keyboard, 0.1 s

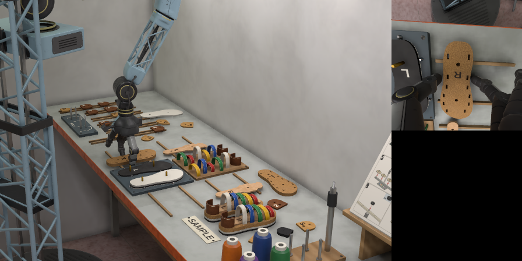R -258 995 2253, 0 100 0, -48 0 88, 67, tips 0 -46 175, 30 124 157, 0 44 178, -30 124 157. Base. Camera 1020, 0 36 93, 100 -1 0

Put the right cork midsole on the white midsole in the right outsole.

> x4 thumb 0 3 0 middle 0 -3 0
